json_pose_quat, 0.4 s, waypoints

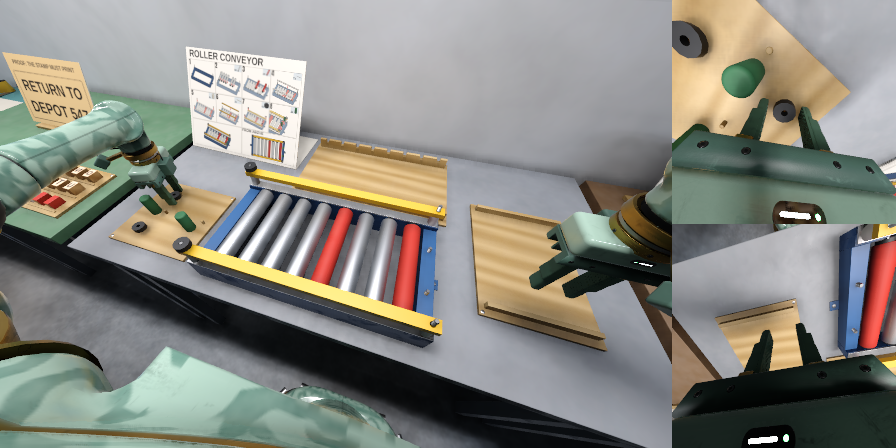R 399 -243 157, 1 -1 -100, 0 100 -1, 33. L 482 601 16, 0 0 -100, 91 42 0, 43. Base. Head 17 52. Camera 178 23 466, 59 18 -78, 30 -95 0
{"right": {"position": [0.399, -0.243, 0.157], "rotation": [0.004, 0.002, 1.000, -0.003], "gripper": 0.033}, "left": {"position": [0.482, 0.601, 0.016], "rotation": [0.002, -0.541, -0.841, -0.001], "gripper": 0.043}, "base": [0.000, 0.000, 0.000], "head": [0.302, 0.902]}

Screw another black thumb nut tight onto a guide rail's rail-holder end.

{"right": {"rotation": [0.005, -0.003, 1.000, -0.003]}, "left": {"position": [0.482, 0.601, 0.020], "gripper": 0.000}, "base": [0.000, 0.000, -0.001], "head": [0.300, 0.902]}
